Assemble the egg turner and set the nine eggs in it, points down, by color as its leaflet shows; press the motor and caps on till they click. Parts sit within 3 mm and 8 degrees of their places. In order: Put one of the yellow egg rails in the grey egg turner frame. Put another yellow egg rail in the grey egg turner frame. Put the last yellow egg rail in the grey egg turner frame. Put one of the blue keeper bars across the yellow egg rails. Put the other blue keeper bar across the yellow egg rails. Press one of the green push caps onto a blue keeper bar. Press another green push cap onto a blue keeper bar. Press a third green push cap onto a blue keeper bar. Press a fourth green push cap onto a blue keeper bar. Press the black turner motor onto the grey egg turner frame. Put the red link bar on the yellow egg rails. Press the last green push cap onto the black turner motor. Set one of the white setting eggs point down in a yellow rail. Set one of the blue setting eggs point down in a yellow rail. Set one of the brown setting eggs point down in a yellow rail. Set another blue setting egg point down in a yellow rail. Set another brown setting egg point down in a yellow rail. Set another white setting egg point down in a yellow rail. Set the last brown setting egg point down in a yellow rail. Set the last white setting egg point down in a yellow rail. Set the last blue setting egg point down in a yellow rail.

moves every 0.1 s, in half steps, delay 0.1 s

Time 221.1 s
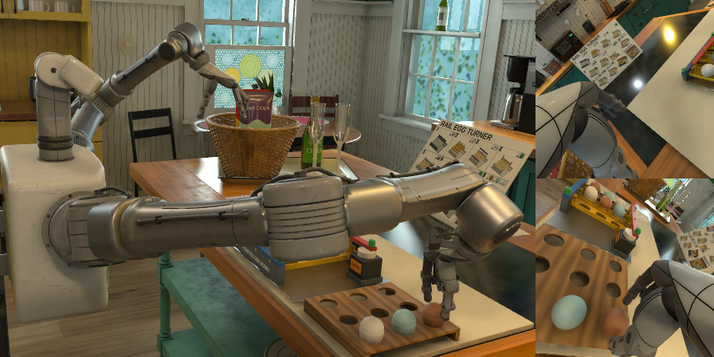C515 R584621483500600500487500599032t513517634i516585636m507547580r489544571e516559417 L472566649500600500401500488104t509510633i525388635m506387635r489387631e376566664

hold
R497498500
Rt500501500i500498500
Rt501504500i500494500
hold
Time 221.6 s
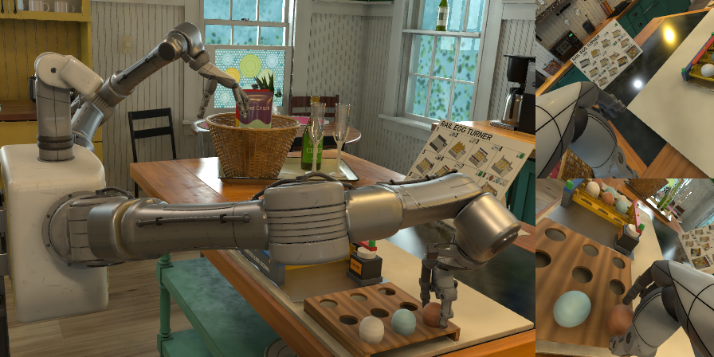C515 R584624483500600500487500599032t513517634i516584636m507547580r489544571e517560416 L472566649500600500401500488104t509510633i525388635m506387635r489387631e376566664

Rt501504500i500494500
Rt501504500i500494500
Ri500494500
Rt500501500i500496499
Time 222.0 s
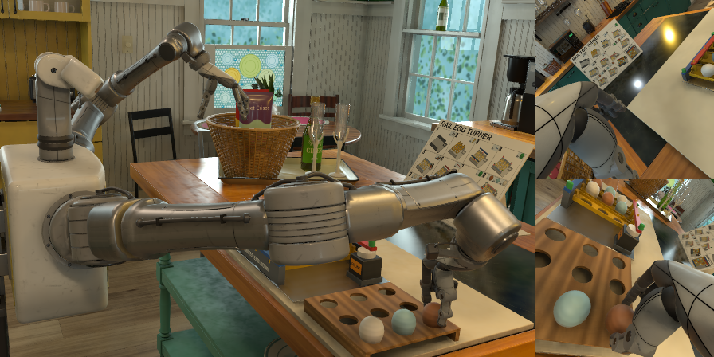C515 R584624483500600500487500599025t514521634i517577636m507547580r489544571e517560416 L472566649500600500401500488104t509510633i525388635m506387635r489387631e376566664

Rt500507499i500492498m500500498r500500498
Rt501513497i502487496m500500496r500500497
Rt501515497i502486497r500500497
R499496498t501516497i502485497m500500497r500500497
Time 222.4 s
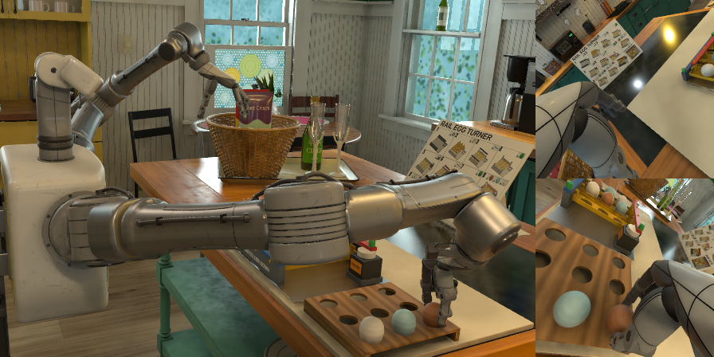C515 R584624483500600500487500599023t514522634i516575635m507547578r489544570e517560416 L472566649500600500401500488104t509510633i525388635m506387635r489387631e376566664

R499482498t501515497m500500497r500500497
R496466501t501515497m500500497r500500497
R487452519t501515497m500500497r500500497e499480508
R475446539t501515497m500500497r500501497e497470513
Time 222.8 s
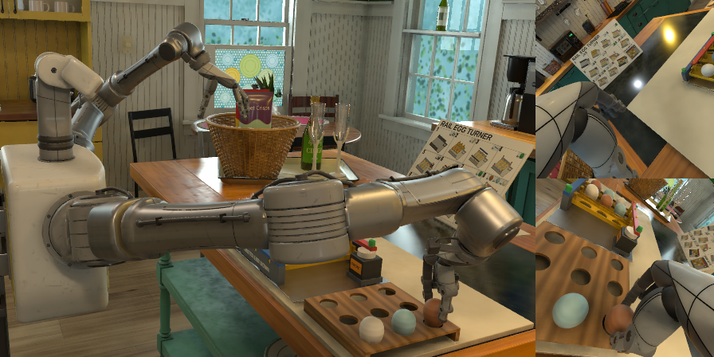C515 R584621483500600500487500599022t514522634i517575636m507547574r489544566e516559416 L472566649500600500401500488104t509510633i525388635m506387635r489387631e376566664

R460454564t501515497m500500497r500501497
R450466580t501515497m500500497r500501497
R446472589t501515497m500501497r500501498
R446472589t501515497e507480528
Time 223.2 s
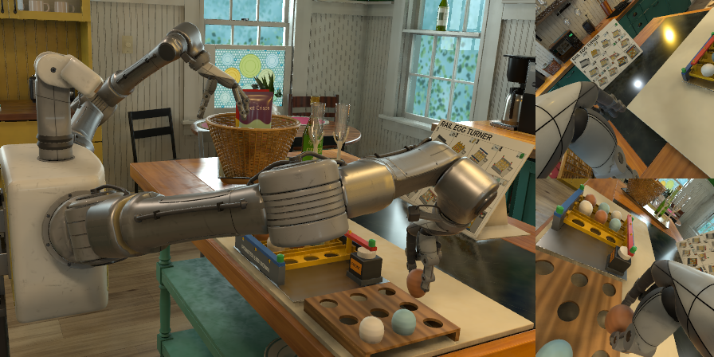C515 R577612496500600499487501599022t514522634i517575636m507547570r489545562e515554418 L472566649500600500401500488104t509510633i525388635m506387635r489387631e376566664

R446472589t501515497m500501499r500502499e508476532
R444472590t501515497m500501499e511476538
R446472589t501515497e510478541
R446472586t501515497e511478545
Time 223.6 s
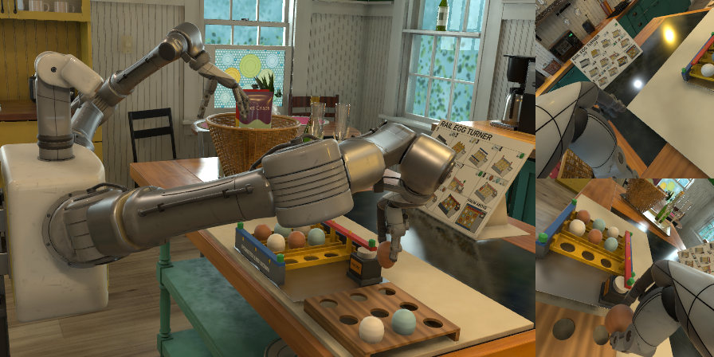C515 R565606516500600499487501599023t514523634i517575636m507548568r489547560e517548424 L472566649500600500401500488104t509510633i525388635m506387635r489387631e376566664

R445472587t501515497e512478550
R446472589t501515497e510476554
R446480586t501515497e510478556
R450490580t501515497e510482559
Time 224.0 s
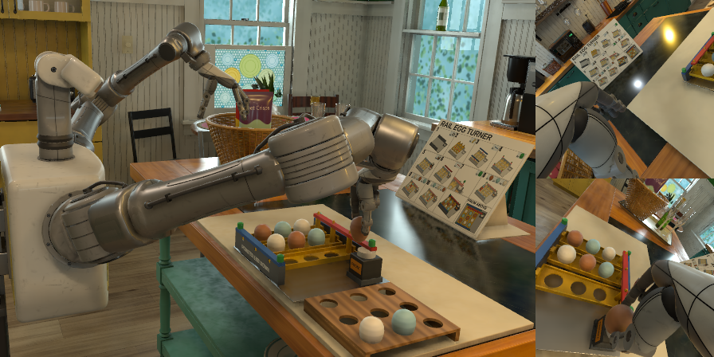C515 R554600536500600499487501599023t514523634i517575636m507549567r489547560e519543435 L472566649500600500401500488104t509510633i525388635m506387635r489387631e376566664

R459516567t501515497e512496550
R470542548t501515497e515508540
R482558525t501515497e513514525
R494560508t501515497e513520513
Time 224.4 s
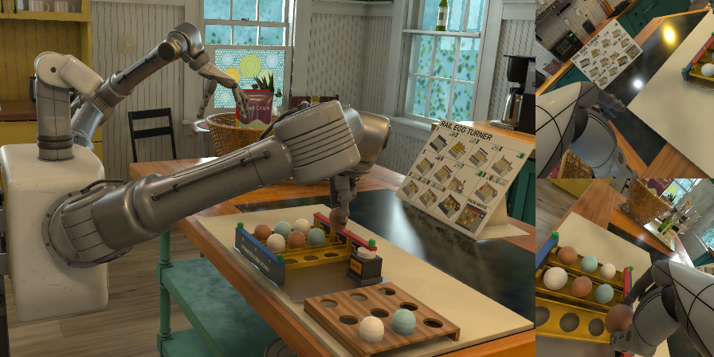C515 R545604551500600499486501599023t514523634i517575636m507549567r489547560e521541445 L472566649500600500401500488104t509510633i525388635m506387635r489387631e376566664

R497550500t501515497e511520507
R497536497t501515497e508516504
R499518496t501515497
Rt501515497
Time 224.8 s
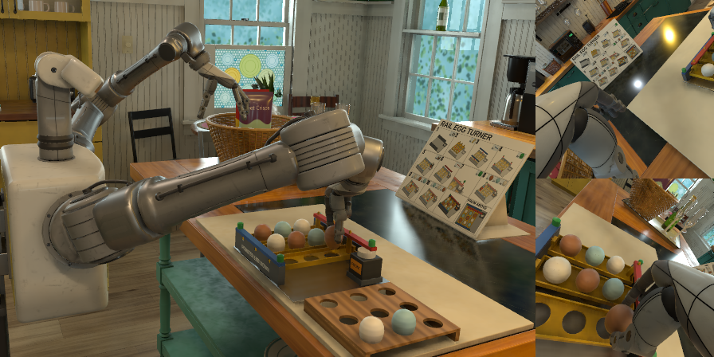C515 R545615552500600500487500599023t514523634i517575636m507549567r489547560e523544447 L472566649500600500401500488104t509510633i525388635m506387635r489387631e376566664

Rt501515497
Rt501515497
R499502498t501515497
R497512500t501515497
R494524499t501515497
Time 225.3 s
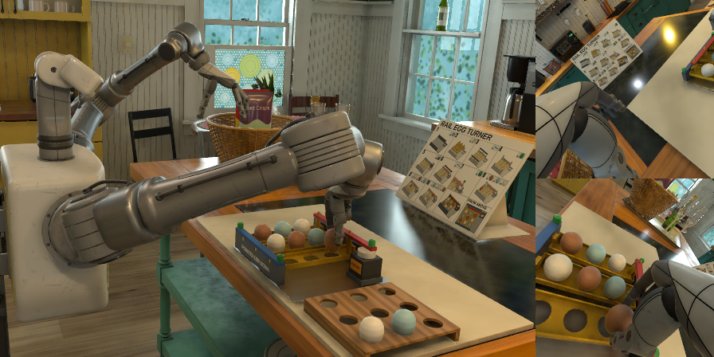C515 R545616552500600500487500599023t514523634i517575636m507549567r489547560e523544447 L472566649500600500401500488104t509510633i525388635m506387635r489387631e376566664

R496526498t500515497
R497522497t500511498i501488497
R499512498t500504499i500496499
Rt500499500i500501500
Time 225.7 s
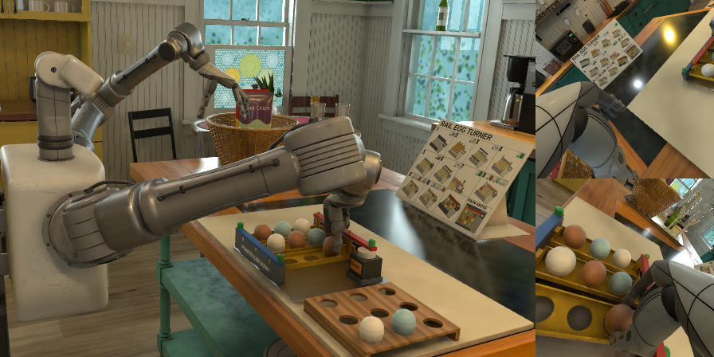C515 R544621553500600500487500599023t514522634i516575636m507549567r489547560e524546448 L472566649500600500401500488104t509510633i525388635m506387635r489387631e376566664

R499500496
Ri501501500
Rt500499500i500501500
R499498498t499497500i500503500
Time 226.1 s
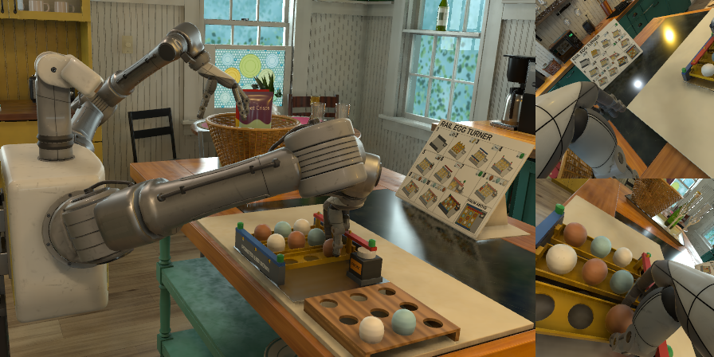C515 R544622552500600500487500599026t514521634i517578636m507549567r489547560e525547448 L472566649500600500401500488104t509510633i525388635m506387635r489387631e376566663

Rt499494500i500508500m500499504r500498503
Rt499496500i500506500m500498507r500497507
Rt500499500m500498508r500497507
Rt500501500m500500507r500499506
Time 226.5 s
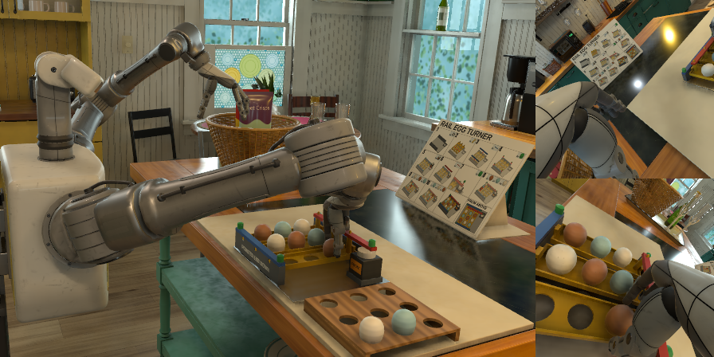C515 R544622553500600500487500599033t513516634i517584636m507547573r489544565e525547448 L472566649500600500401500488104t509510633i525388635m506387635r489387631e376566664

Rm500500505r500499504
Rm500501504r500500503
Rr500500502
hold
R497496497
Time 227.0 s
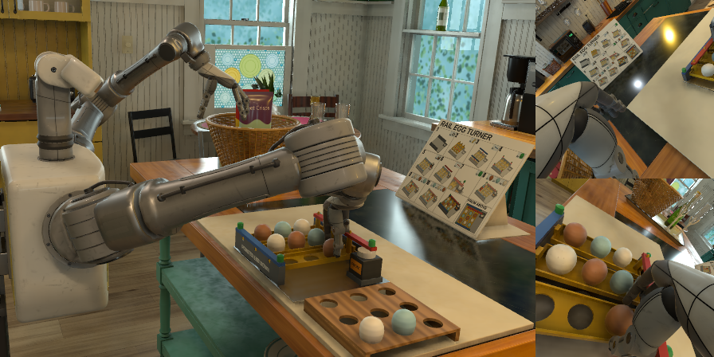C515 R544622553500600500487500599033t513517634i517584636m507547580r489544571e525547448 L472566649500600500401500488104t509510633i525388635m506387635r489387631e376566664

R497482497
R499464493e493486498
R502446477
R504440455500502500500
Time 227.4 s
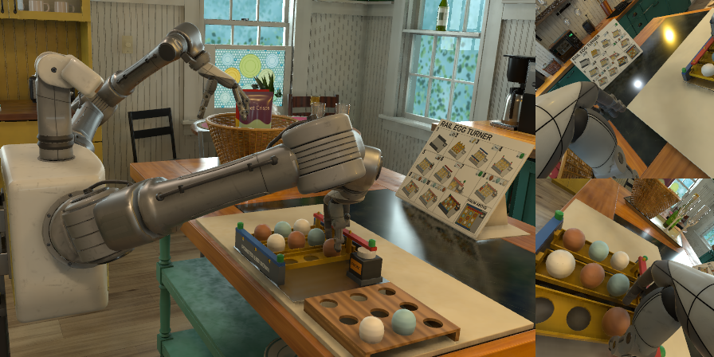C515 R544617552500600500487500599033t513517634i517584636m507547580r489544571e524545447 L472566649500600500401500488104t509510633i525388635m506387635r489387631e376566664

R506458425500506500500
R510480401500506500500e472500419
R514494390500506500500e469506415
R514500390500508500500e466514414
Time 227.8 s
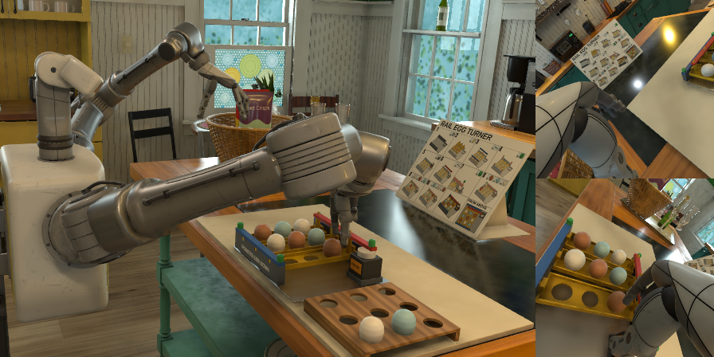C515 R546609535501600500490500600033t513517634i517585636m507547580r489544571e518543433 L472566649500600500401500488104t509510633i525388635m506387635r489387631e376566664

R511502390498508501500e462516420
R511500390498506501500e459514425
R512500392498506501500
R511502390498506501500
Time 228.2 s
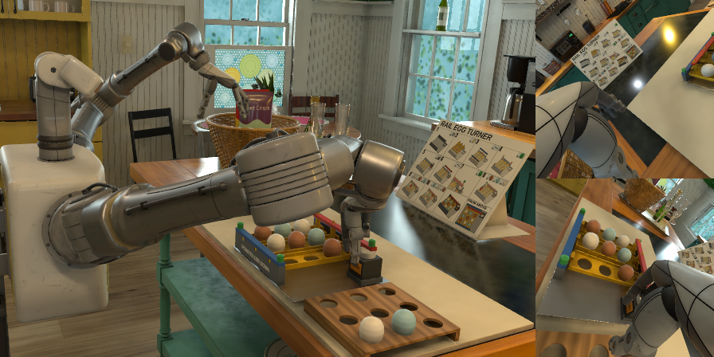C515 R549610511501600501496499600033t513517634i517585636m507547580r489544571e509546414 L472566649500600500401500488104t509510633i525388635m506387635r489387631e376566664

R511500390498508501500
R512500392498508501500
R512500392498506501500
R512502392498506501500
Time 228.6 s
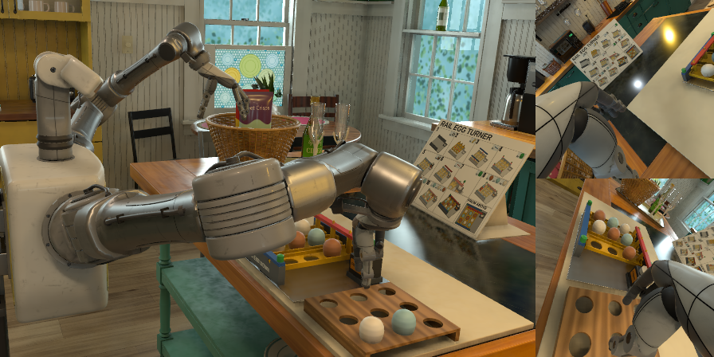C515 R551610488500600501501499600033t513517634i517585636m507547580r489544571e498551399 L472566649500600500401500488104t509510633i525388635m506387635r489387631e376566664

R511506403498506501500
R509512417497506500500
R505520449
R501526479
